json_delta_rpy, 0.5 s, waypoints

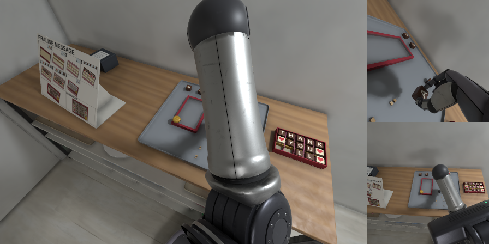R 271 -492 880, 7 -11 -99, 48 -87 13, 14, tips 12 21 105, 13 57 105, 6 37 57, -9 35 51. Base. Head -46 52. Camera 103 -57 1426, 43 -44 -78, -72 -70 0

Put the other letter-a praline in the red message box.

{"arm": {"position": {"x": -92.2, "y": -43.0, "z": 0.1}, "rotation": {"roll": -2.1, "pitch": -0.9, "yaw": -40.8}, "grip": 0.00, "thumb": {"thumb_x": 0.2, "thumb_y": 4.6, "thumb_z": -0.9}, "index": {"index_x": 0.3, "index_y": -5.4, "index_z": -1.0}, "middle": {"middle_x": 0.0, "middle_y": 0.1, "middle_z": 0.0}, "ring": {"ring_x": 0.0, "ring_y": 0.0, "ring_z": -0.1}}}
